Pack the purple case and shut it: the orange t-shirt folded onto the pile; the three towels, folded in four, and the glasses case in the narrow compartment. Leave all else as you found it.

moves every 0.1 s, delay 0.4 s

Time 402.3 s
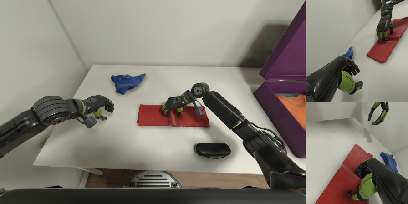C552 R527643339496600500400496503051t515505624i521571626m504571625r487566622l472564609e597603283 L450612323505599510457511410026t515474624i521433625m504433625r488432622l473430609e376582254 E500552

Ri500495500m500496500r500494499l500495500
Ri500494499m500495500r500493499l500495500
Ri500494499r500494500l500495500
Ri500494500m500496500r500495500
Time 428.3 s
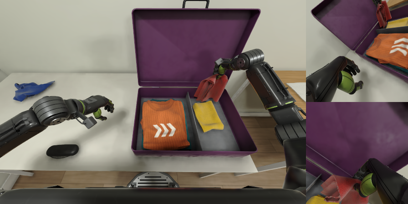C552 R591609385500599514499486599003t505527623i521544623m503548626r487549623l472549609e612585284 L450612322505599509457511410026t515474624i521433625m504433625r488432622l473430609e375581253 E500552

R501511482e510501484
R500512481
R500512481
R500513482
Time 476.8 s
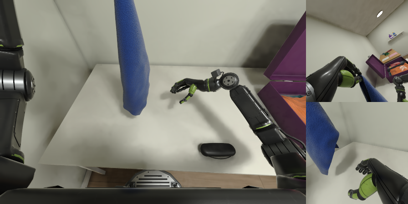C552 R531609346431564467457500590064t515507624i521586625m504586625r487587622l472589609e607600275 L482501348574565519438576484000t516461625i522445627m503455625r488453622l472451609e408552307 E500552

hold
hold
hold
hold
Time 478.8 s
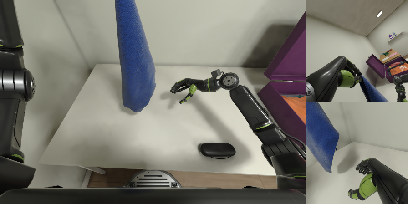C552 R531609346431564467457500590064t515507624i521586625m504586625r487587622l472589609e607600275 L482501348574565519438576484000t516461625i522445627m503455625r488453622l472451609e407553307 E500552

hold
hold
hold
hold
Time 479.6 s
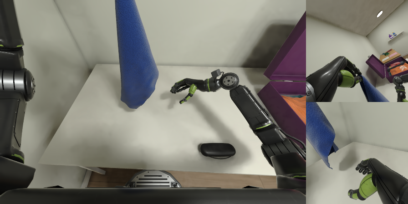C552 R531609346431564467457500590064t515507624i521586625m504586625r487587622l472589609e607600275 L482501348574565519438576483000t516460625i522445627m503455625r488453622l472451609e407553307 E500552

hold
hold
hold
hold
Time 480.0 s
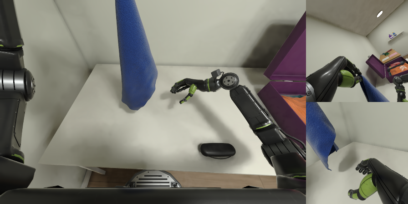C552 R531609346431564467457500590064t515507624i521586625m504586625r487587622l472589609e607600275 L482501348574565519438576483000t516460625i522445627m503455625r488453622l472451609e407553307 E500552

hold
hold
hold
hold
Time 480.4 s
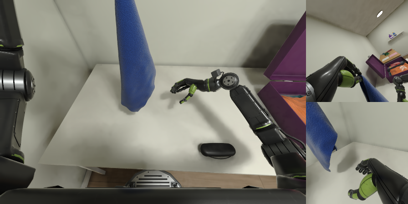C552 R531609346431564467457500590064t515507624i521586625m504586625r487587622l472589609e607600275 L482501348574565519438576483000t516460625i522445627m503455625r488453622l472451609e407553307 E500552

hold
hold
hold
hold
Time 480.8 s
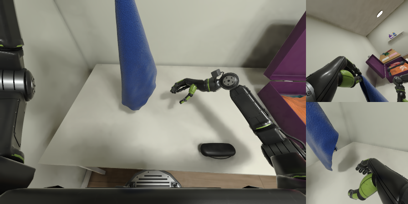C552 R531609346431564467457500590064t515507624i521586625m504586625r487587622l472589609e607600275 L482501348574565519438576483000t516460625i522445627m503455625r488453622l472451609e407553307 E500552

hold
hold
hold
hold
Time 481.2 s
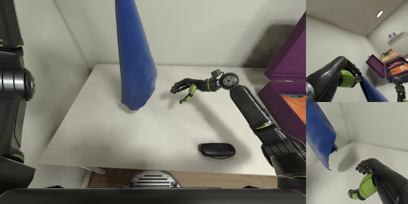C552 R531609346431564467457500590064t515507624i521586625m504586625r487587622l472589609e607600275 L482501348574565519438576483000t516460625i522445627m503455625r488453622l472451609e407553307 E500552

hold
hold
hold
hold
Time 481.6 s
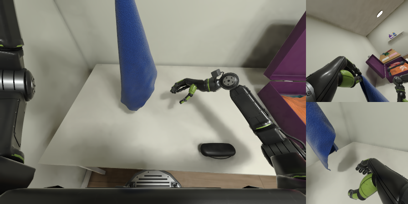C552 R531609346431564467457500590064t515507624i521586625m504586625r487587622l472589609e607600275 L482501348574565519438576483000t516460625i522445627m503455625r488453622l472451609e407553307 E500552

hold
hold
hold
hold
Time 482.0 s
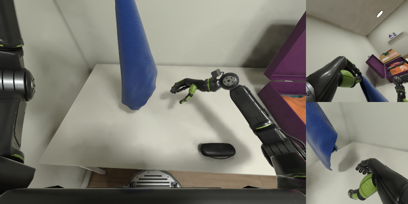C552 R531609346431564467457500590064t515507624i521586625m504586625r487587622l472589609e607600275 L482501348574565519438576483000t516460625i522445627m503455625r488453622l472451609e407553307 E500552

hold
hold
hold
hold
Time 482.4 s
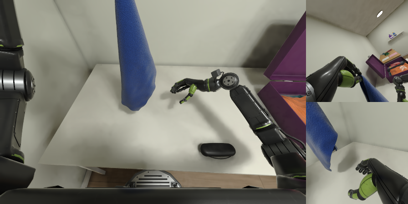C552 R531609346431564467457500590064t515507624i521586625m504586625r487587622l472589609e607600275 L482501348574565519438576483000t516460625i522445627m503455624r488453622l472451609e407553307 E500552

hold
hold
hold
hold
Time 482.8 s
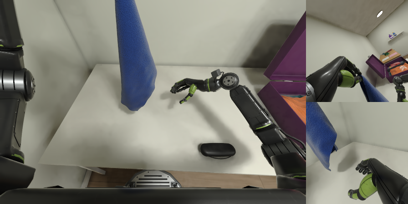C552 R531609346431564467457500590064t515507624i521586625m504586625r487587622l472589609e607600275 L482501348574565519438576483000t516460625i522445627m503455624r488453622l472451609e407553307 E500552

hold
R494501499499501501500
R489504499499501502500
R482507498499502503500
R479508498499503504500
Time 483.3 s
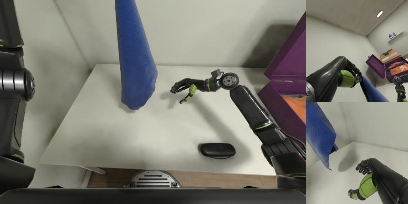C552 R531609346431564467457500590064t515507624i521586625m504586625r487587622l472589609e607600275 L482501348574565519438576484000t516460625i522445627m504455624r488453622l472451609e407553307 E500552

R475509497498503504500
R473510496498503504500
R472509496498503505500
R473508496498503505500
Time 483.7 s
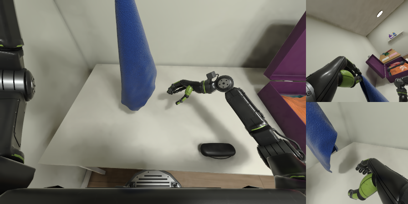C552 R526612346428561468459500591064t515507624i521586625m504586625r487587622l472589609e605602275 L482501348574565519438576483000t517460625i522445627m504455624r488453622l472451609e407553307 E500552

R473507495499503504500
R473506493499503504500
R473505492499502504500
R473505491499502503500
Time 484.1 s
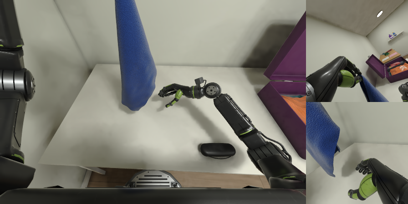C552 R514616345423555469463500593064t515507624i521586625m504586625r487587622l472589609e599607274 L482501348574565519438576483000t517460625i522445627m504455624r488453622l472451609e408552307 E500552

R475504490499502502500
R478503490499501502500
R484502492500501502500
R488501494500501502500
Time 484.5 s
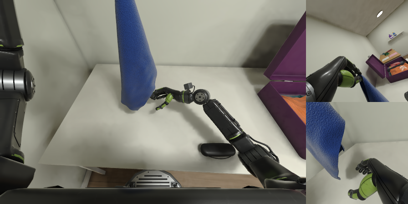C552 R504618343419551471466500594064t515507624i521586625m504586625r487587622l472589609e593612273 L482501348574565519438576484000t517460625i522445627m504455624r488453622l472451609e408552307 E500552

R494500496
hold
hold
hold
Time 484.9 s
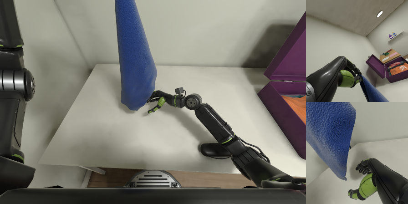C552 R495620339417548472468500595064t515507624i521586625m504586625r487587622l472589609e589616272 L482501348574565519438576484000t517460625i522445627m504455624r488453622l472451609e408552307 E500552

hold
hold
hold
hold
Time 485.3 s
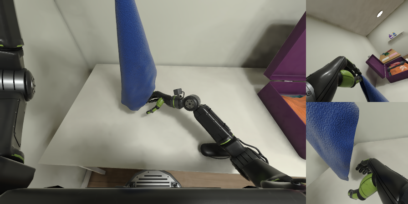C552 R493620338416547472468500595064t515507624i521586625m504586625r487587622l472589609e588616272 L482501348574565519438576483000t517460625i522445627m504455624r488453622l472451609e408553307 E500552

hold
hold
hold
hold
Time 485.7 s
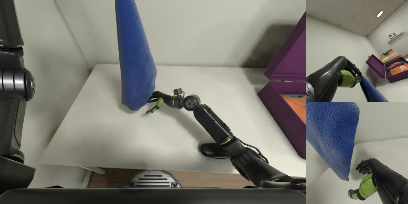C552 R493620338416547472468500595064t515507624i521586625m504586625r487587622l472589609e588616272 L482501348574565519438576484000t517460625i522445627m504455624r488453622l472451609e408553307 E500552

hold
hold
R497499498t500507500i500492500m500493500r500493500l500494500
R494499497t500504500i500497500m500499500r500494500
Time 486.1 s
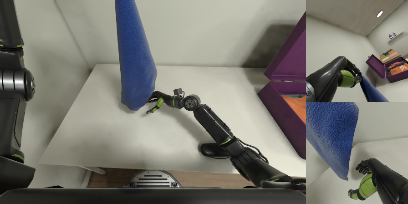C552 R493620338416547472468500595064t515507624i521586625m504586625r487587622l472589609e588616272 L482501348574565519438576484000t517460625i522445627m504455624r488453622l472451609e408553307 E500552

R490499495t501517499i500492500m500496500r500494500l500495499
R488498494t500504500m500495500r500495500l500497500
R486498494t500503500i500495500m500495500r500495500l500496500
R486498494t499500500i500496500m500495500r500496500l500495500
R486499494t500504500m500499500
R488499494t501518496i500491498m500496499
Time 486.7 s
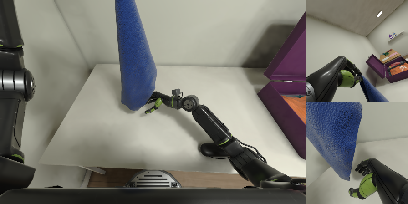C552 R490620338416547472468500595053t515514624i521581625m504583625r487580622l473582609e586617272 L482501348574565519438576484000t517460625i522445627m504455624r488453622l472451609e408553307 E500552

R491498495t500504500i500497500m500498500
R494498497t500495500i500502500m500498500
R497499498t499490502
hold
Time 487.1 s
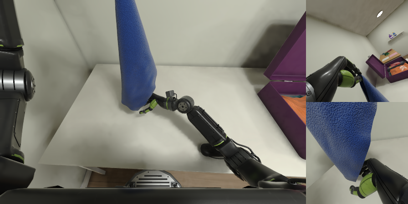C552 R484620335416547472468500595042t515519624i521575625m504577625r487575622l473577609e583618272 L482501348574565519438576484000t517460625i522445627m504455624r488453622l472451609e408553307 E500552

hold
hold
Rt500506500i500496501m500496501r500494500l500495500
hold
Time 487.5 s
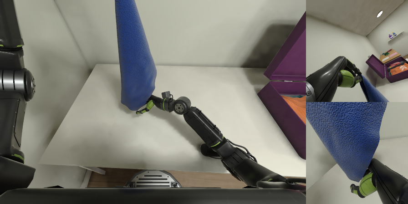C552 R481619334416547472468500595038t515521624i521574625m504575625r487575622l473577609e580619272 L482501348574565519438576484000t517460625i522445627m504456624r488453622l472451609e408553307 E500552

Rt500506500i500496500m500495500r500494500l500495500
Rt500505500i500494500m500494500r500494500l500495500
Rt500505500i500494500m500494500r500494500l500495500
Rt500505500i500495500m500494500r500494500l500495500
Rt500505500i500494500m500494500r500494500l500495500
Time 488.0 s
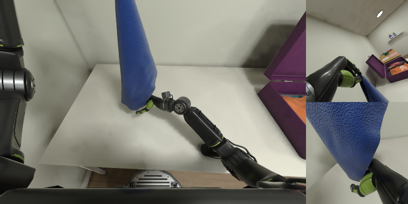C552 R481619334416547472468500595032t515524625i521571626m504571626r487570622l472572609e580619272 L482501348574565519438576484000t517460625i522445627m504456624r488453622l472451609e408553307 E500552

Rt500505500i500494500m500494500r500494500l500495500
Rt500505500i500494500m500494500r500494500l500495500
Rt500505500i500493500m500494500r500494500l500495500
Rt500505500i500494500m500494500r500494500l500495500
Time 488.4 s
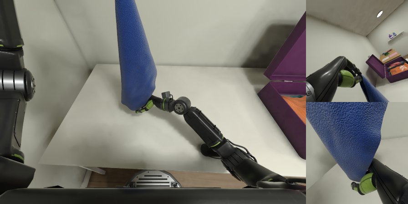C552 R481619334416547472468500595019t515530625i521565626m504564626r487563622l472566609e580619272 L482501348574565519438576484000t517460625i522445627m504456624r488453622l472451609e408553307 E500552

Rt500505500i500493500m500494500r500494499l500495500
Rt500505499i500493499m500494499r500494499l500495500
Rt500506500i500492498m500493499r500495500l500495500
Rt500508499l501495500
